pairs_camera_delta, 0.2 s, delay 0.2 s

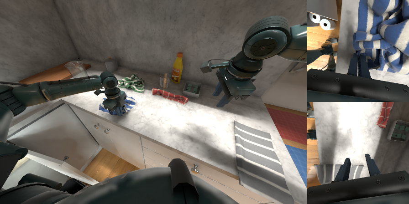R 241 -12 378, 9 55 83, 3 -84 55, 40. L -189 61 574, 0 73 68, 43 -61 66, 5. Base. Head 12 42. Camera 1358, 0 -74 -67

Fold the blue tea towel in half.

R: position x=+0 y=+0 z=+1 | L: position x=+3 y=-31 z=-23 rotation rx=+1.5 ry=+4.2 rz=+3.1 grip=-1 | base forward=+0 left=+0 turn_left=+0.0 | head pan=+0.2 tilt=+0.0
